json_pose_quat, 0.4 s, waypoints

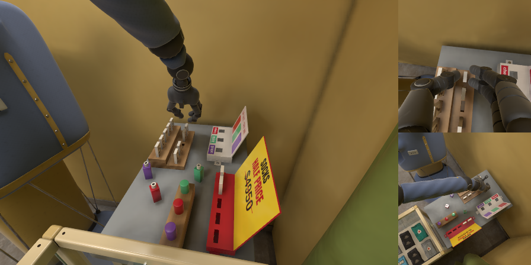R 502 353 963, -20 47 -86, 96 26 -8, 17, tips 0 -20 176, 15 19 178, -15 19 178. Camera 792 -250 1308, -30 78 -54, 94 35 -2
{"arm": {"position": [0.502, 0.353, 0.963], "rotation": [0.230, -0.594, -0.761, -0.127], "gripper": 0.017, "thumb": [0.000, -0.020, 0.176], "index": [0.015, 0.019, 0.178], "middle": [-0.015, 0.019, 0.178]}}

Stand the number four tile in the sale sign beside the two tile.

{"arm": {"position": [0.500, 0.352, 0.908], "rotation": [0.236, -0.595, -0.759, -0.120], "thumb": [0.000, -0.021, 0.176]}}
